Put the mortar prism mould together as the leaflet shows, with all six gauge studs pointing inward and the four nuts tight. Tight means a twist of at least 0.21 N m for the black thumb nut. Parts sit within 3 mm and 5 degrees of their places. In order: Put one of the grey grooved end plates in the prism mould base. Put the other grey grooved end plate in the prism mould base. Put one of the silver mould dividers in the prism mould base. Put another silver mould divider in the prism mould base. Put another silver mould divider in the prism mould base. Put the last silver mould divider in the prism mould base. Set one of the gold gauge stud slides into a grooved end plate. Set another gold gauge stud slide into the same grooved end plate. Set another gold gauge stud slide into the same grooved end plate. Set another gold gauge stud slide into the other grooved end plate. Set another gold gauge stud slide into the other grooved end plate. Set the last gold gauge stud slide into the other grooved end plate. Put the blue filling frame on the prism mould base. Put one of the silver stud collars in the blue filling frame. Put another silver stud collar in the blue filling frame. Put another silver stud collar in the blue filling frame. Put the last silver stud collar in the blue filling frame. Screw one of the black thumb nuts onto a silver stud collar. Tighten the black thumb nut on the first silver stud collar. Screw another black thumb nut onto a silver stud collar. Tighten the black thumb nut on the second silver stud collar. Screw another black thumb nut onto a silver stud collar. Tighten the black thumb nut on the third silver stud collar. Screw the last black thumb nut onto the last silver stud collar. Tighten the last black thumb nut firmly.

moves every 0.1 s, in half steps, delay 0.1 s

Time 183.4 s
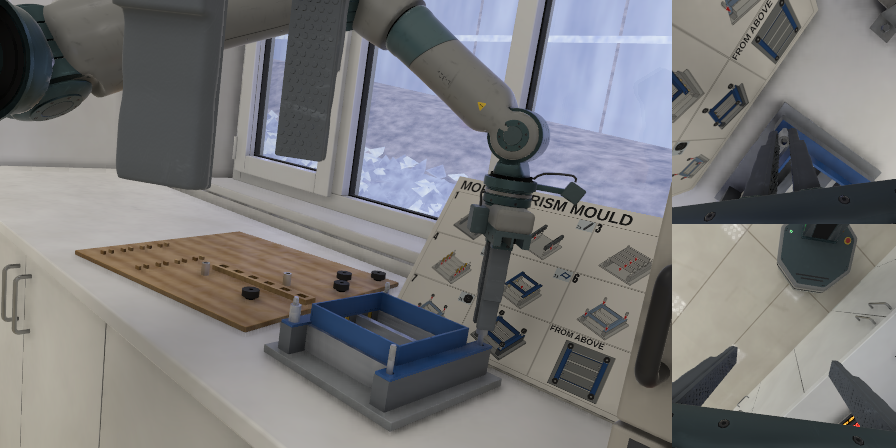C511 R492510307500600500522500598128e449462237 L563572451500600500495500400014e496460480

hold
L496500498
L495500496
L496502494
hold
L496500498
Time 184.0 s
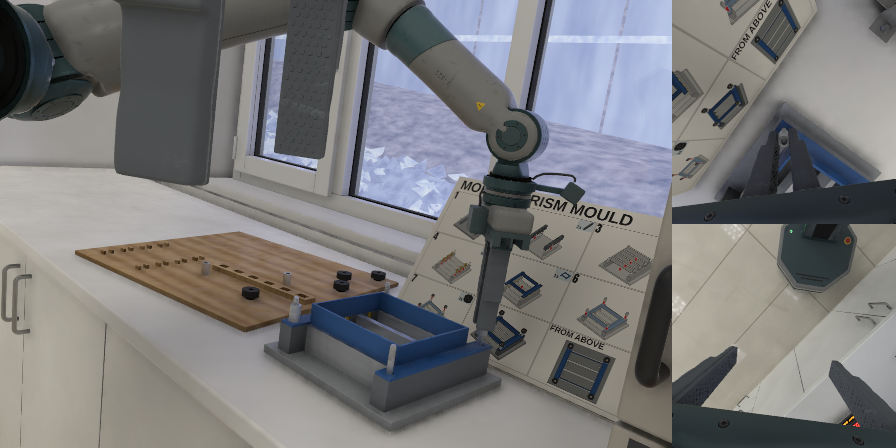C511 R492510307500600500522500598128e449462237 L562573450500600500495500400014e496460480

L497498503
L497498507
hold
hold
L497498501
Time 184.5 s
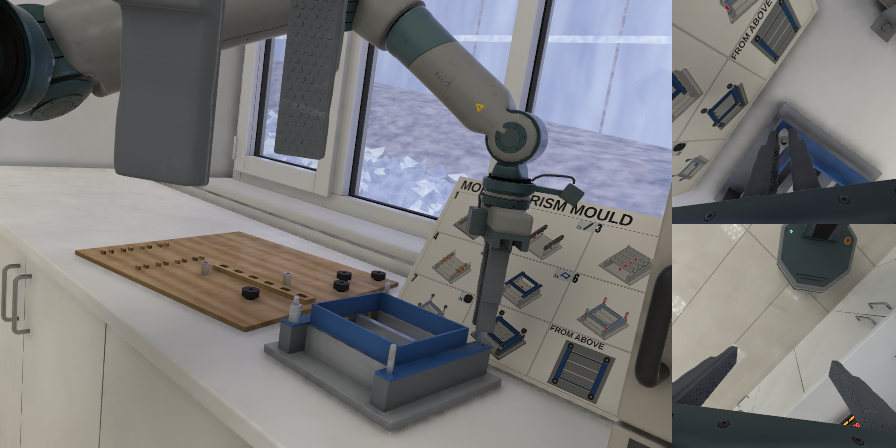C511 R492510307500600500522500598128e449462237 L562573451500600500495500400014e496460480

L496500498
L496504498
L496508498
L497510501
L497512501
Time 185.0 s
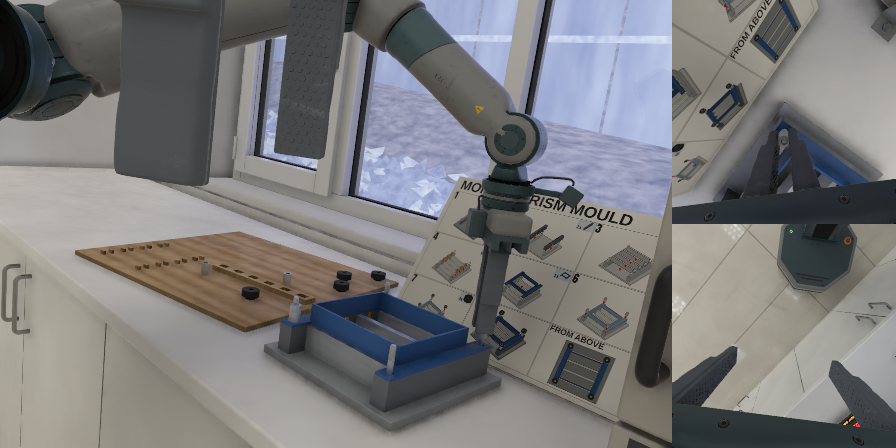C511 R492510307500600500522500598128e449462237 L562574450500600500495500400014e496460480

L497512501
L496512500
hold
hold
L497500501
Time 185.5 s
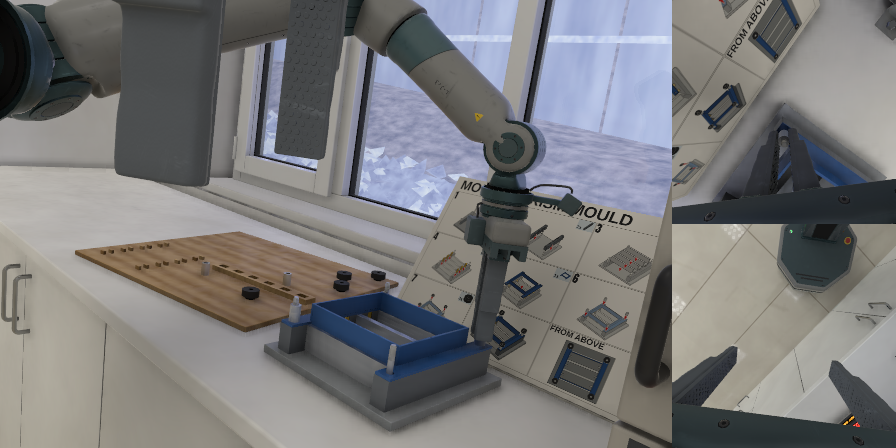C511 R492510307500600500522500598128e449462237 L562577450500600500495500400014e497462480

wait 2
L497500501500500500510
L497500501500500500509
L498496499
L498480499
L495460502
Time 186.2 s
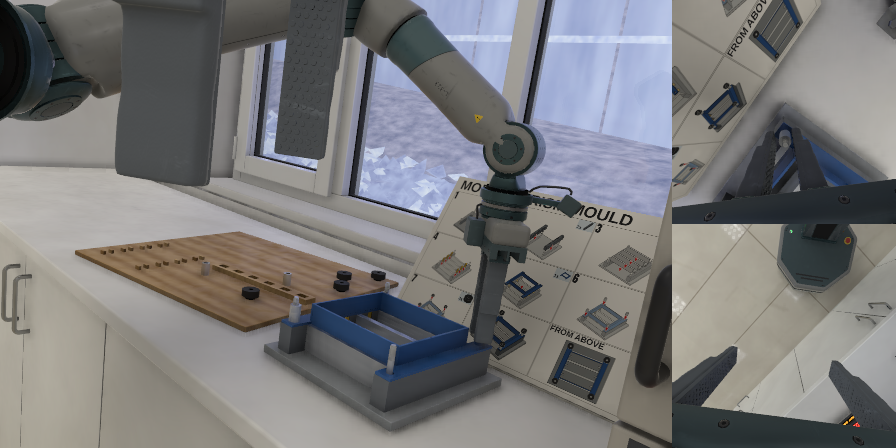C511 R492510307500600500522500598128e449462237 L562577451500600500495500400023e497462480

L479444517500498500500
L457440540
L428450575500494500500
L404466603500492500500
L387482620500488500503e399488610
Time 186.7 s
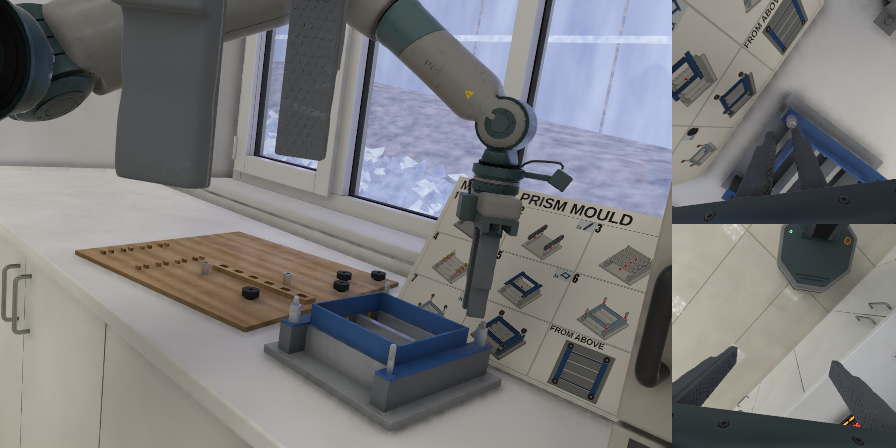C511 R492510307500600500522500598128e449462237 L558568456500600500496500400023e490456485

L382490626500488500500
L381494628501488503500
L379498627501488503500
L381500624501488503500
L384502618502488501500e383500567
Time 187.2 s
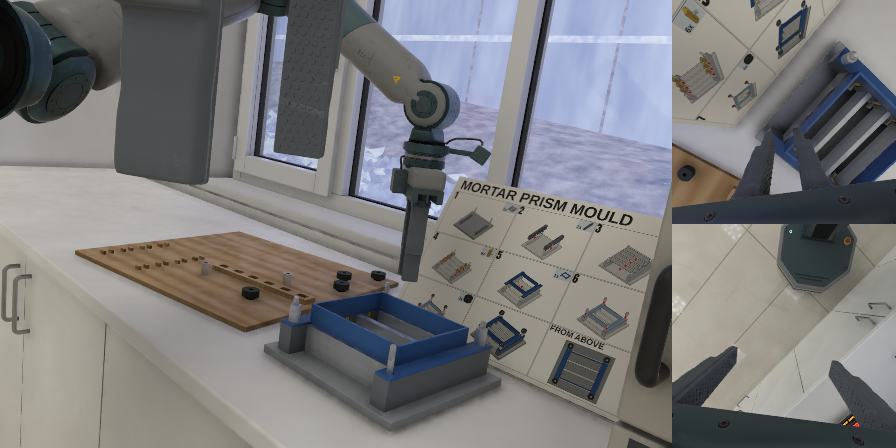C511 R492510307500600500522500598128e449462237 L535566481501600500504500400026e466455508

L385504621502488501500e390484546
L383504624502488501500e393474532
L381506628501488503500e393476527
L379510629501488503500e399478519
L379518629503488503500
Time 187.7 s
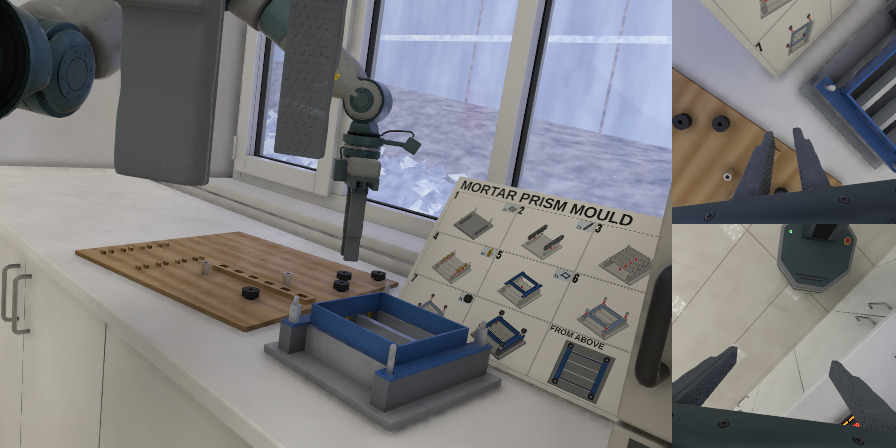C511 R492510307500600500522500598128e449462237 L513567505501600499512499401026e441453520

L382526626504488502500
L399542610504490502500
L418556588502492501500
L448560555502494501500
L470554530
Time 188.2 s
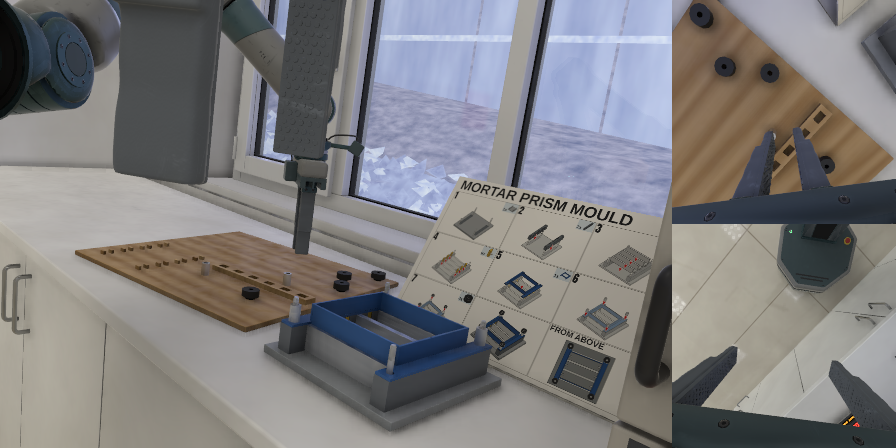C511 R492510307500600500522500598128e449463237 L492574528501600499519499402026e426452523

L488536512
hold
L496504500
hold
hold
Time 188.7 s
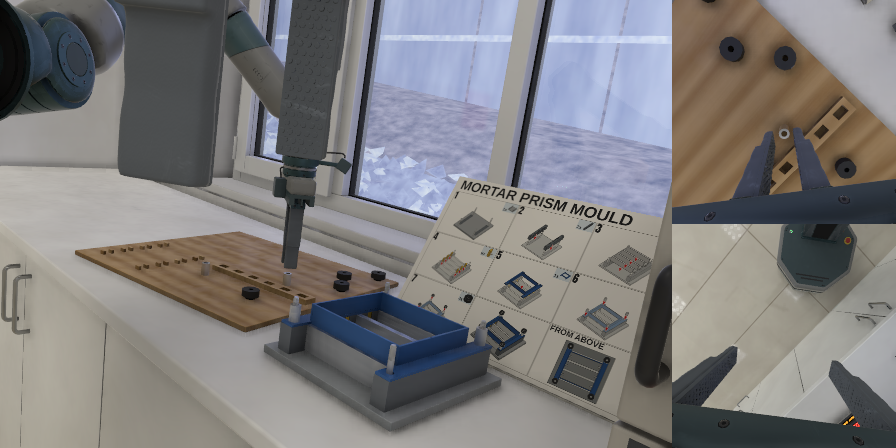C511 R492510307500600500522500598128e449463237 L488581532500600500521500402026e426455524

hold
L498508499
L498518499
L496530498
L496534498
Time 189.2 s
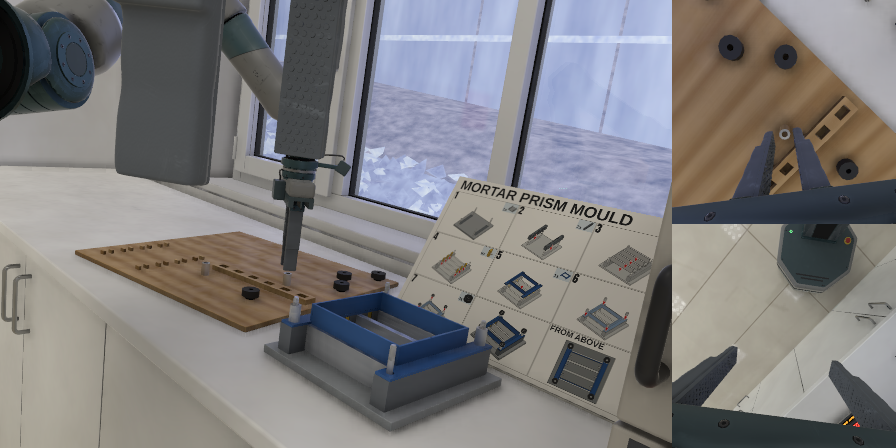C511 R492510307500600500522500598128e449462237 L488583532500600500521500402026e427456525

L497532497
L499524497500500500500
L498512499
hold
hold
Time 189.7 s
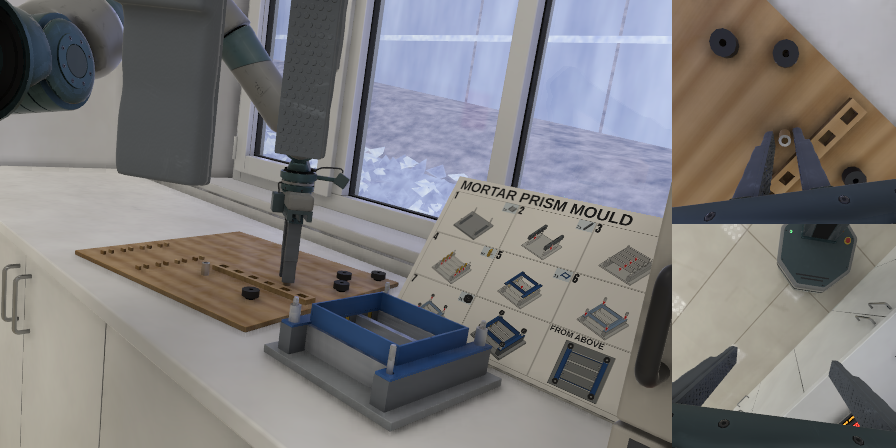C511 R492510307500600500522500598128e449462237 L488589532500600500521500402026e429459526

L496498498500500500474
hold
hold
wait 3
L499480497
L499458497500498500500
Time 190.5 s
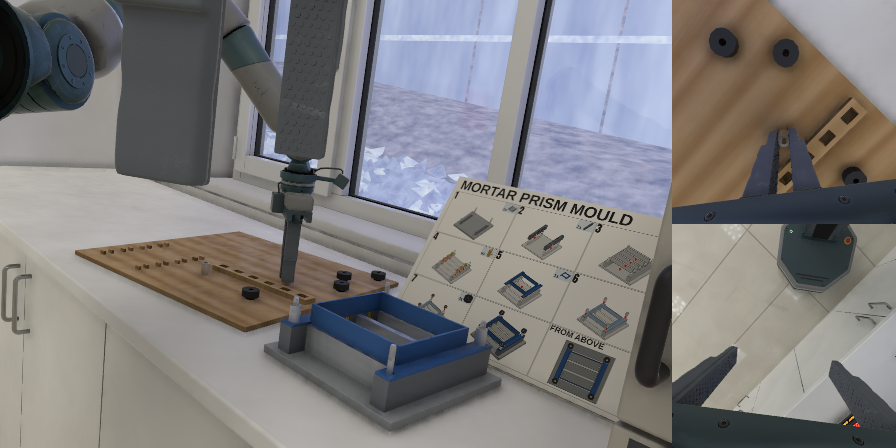C511 R492510307500600500522500598128e449462237 L488589532500600500521500402014e429459526

L503424493500492500500
L510398483500486500500
L532382460500476500500
L554380435500470500500
L580400407500466500500
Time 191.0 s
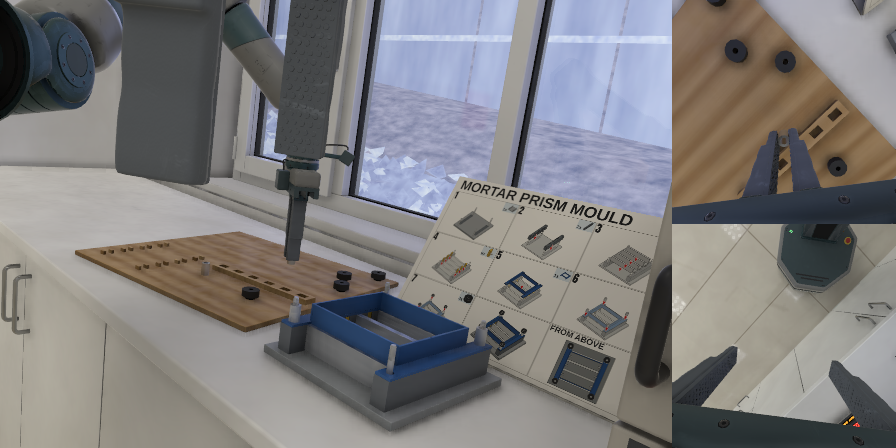C511 R492510307500600500522500598128e449462237 L490575530500600500527500404014e426451522

L599426387500464500500
L608454376498464499500
L612472371498464499500
L613486370498464499500
L611496370498466499500
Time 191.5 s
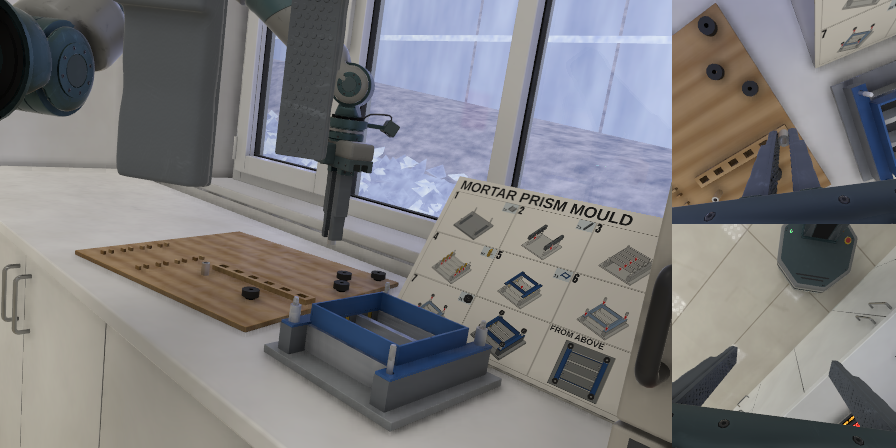C511 R492510307500600500522500598128e449462237 L509560509499600501550501413014e440443514

L601508382497470497500
L586516399497476497500
L560526428497484497500
L535528457
L516522481
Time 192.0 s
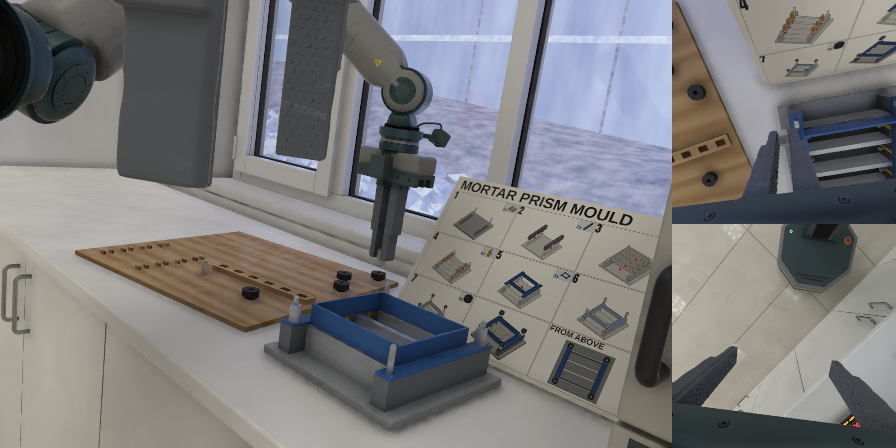C511 R492510307500600500522500598128e449462237 L529562487499600500566501425014e462443502

hold
hold
hold
hold
L498498499
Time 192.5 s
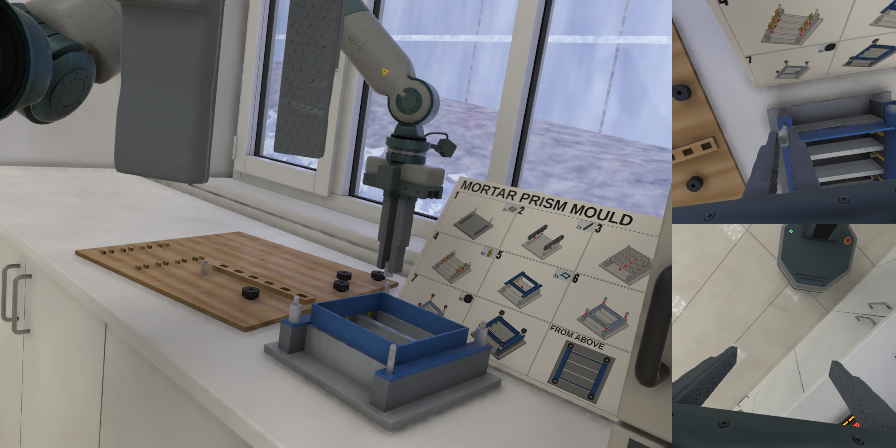C511 R492510307500600500522500598128e449462237 L531565485500600500567500426014e466445501

L498502499
L498506499
L499510497
L499512497
L499512497
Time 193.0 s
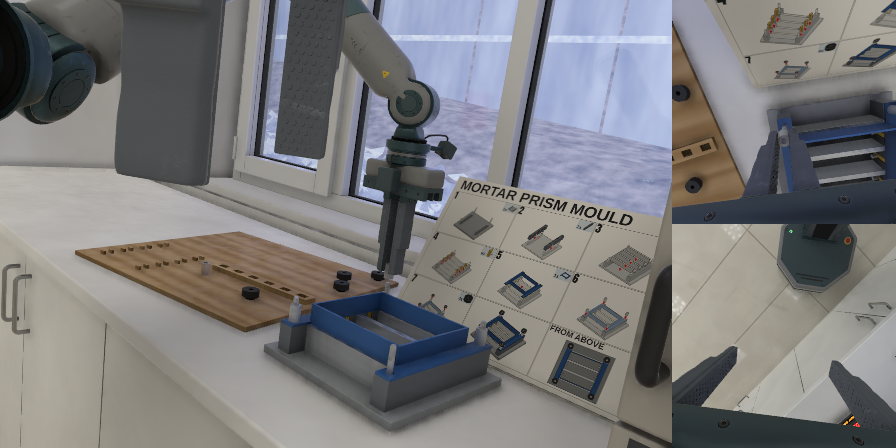C511 R492510307500600500522500598128e449462237 L531566485500600500567500426014e466445501

L498512499
L498512499
L496512498
L496514498
L498514499
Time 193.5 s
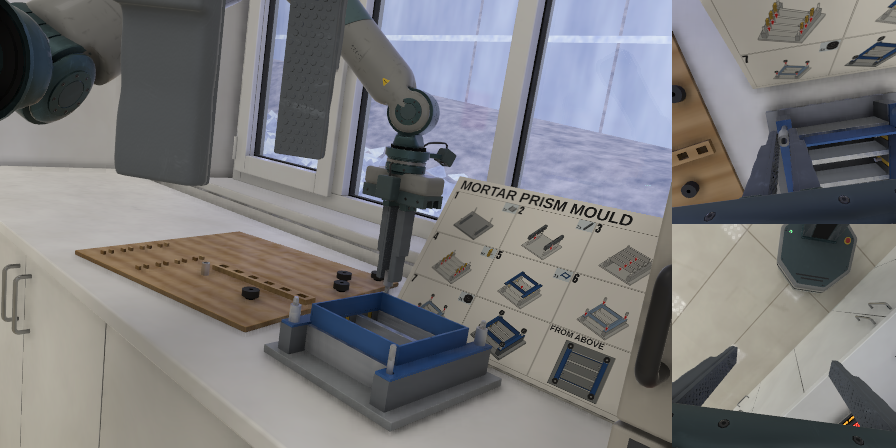C511 R492510307500600500522500598128e449462237 L531569485500600500567500425014e468446501

L498512499
L498510499
L498508499
hold
L497502501
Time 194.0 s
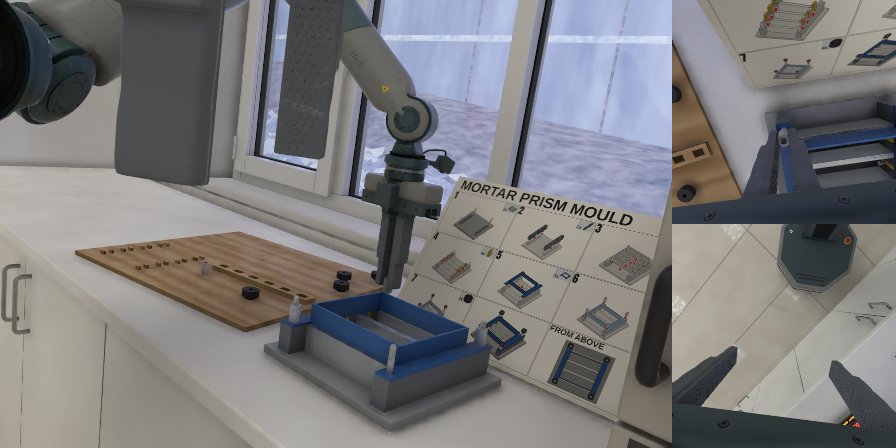C511 R492510307500600500522500598128e449462237 L531572485500600500567500426014e469448501

L496500500
L496500498
L497500497
L497502497
L498504499
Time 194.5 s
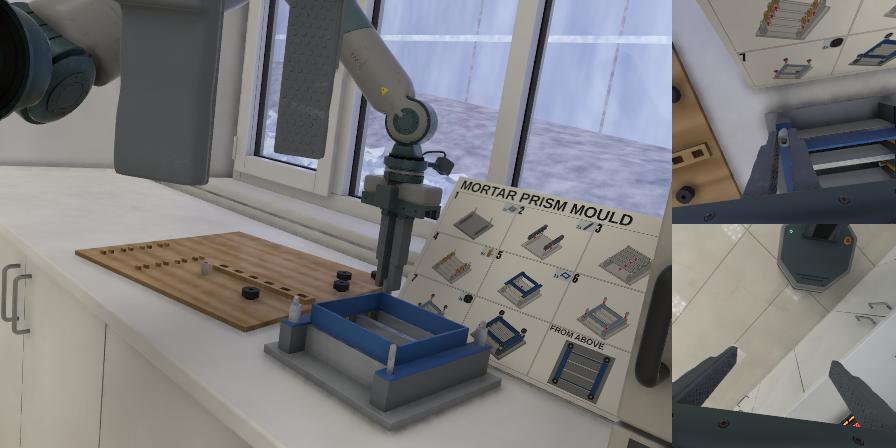C511 R492510307500600500522500598128e449462237 L531573485500600500567500426014e469448501

L498506499
L498506499
L498508499
L498510499
L498512499
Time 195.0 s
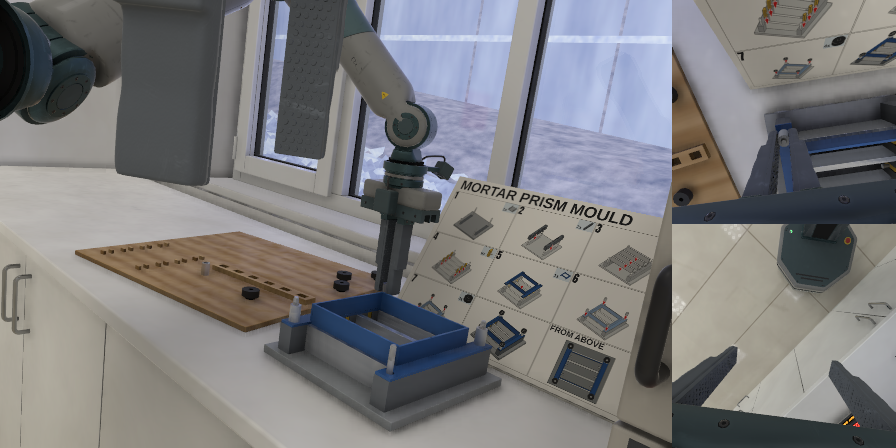C511 R492510307500600500522500598128e449462237 L531575484500600500567500426014e470449501

L498510499
L498508499
hold
hold
hold
